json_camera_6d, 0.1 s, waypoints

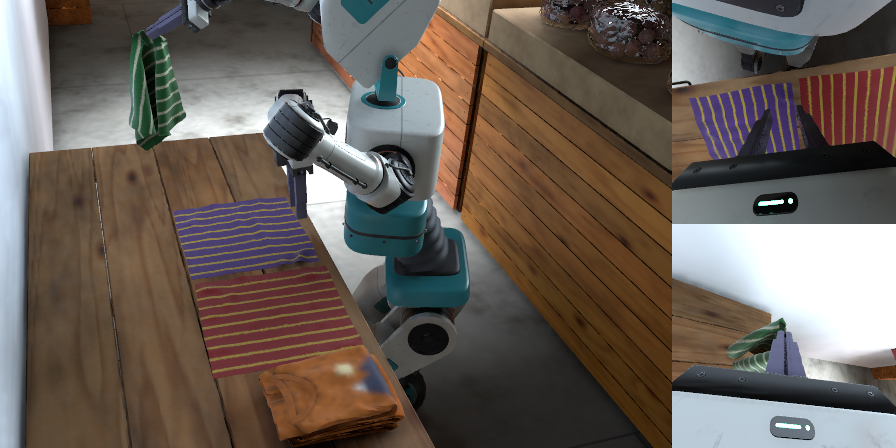R -468 -491 1986, -83 37 42, -14 -87 48, 2. L -87 -39 1784, 2 83 56, 31 53 -79, 45. Base. Camera 1864, 6 -84 -53
{"right": {"position": [-0.468, -0.491, 1.986], "rotation": [-0.543, -0.343, -0.766, -0.135, -0.865, 0.483], "gripper": 0.002}, "left": {"position": [-0.087, -0.039, 1.784], "rotation": [0.951, -0.192, 0.244, 0.310, 0.525, -0.792], "gripper": 0.045}, "base": [0.000, 0.000, 0.000]}

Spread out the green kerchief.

{"right": {"position": [-0.468, -0.490, 1.985], "rotation": [-0.543, -0.342, -0.767, -0.135, -0.866, 0.482], "gripper": 0.003}, "left": {"position": [-0.087, -0.040, 1.784], "rotation": [0.951, -0.192, 0.244, 0.310, 0.526, -0.792], "gripper": 0.045}, "base": [0.000, 0.000, -0.001]}
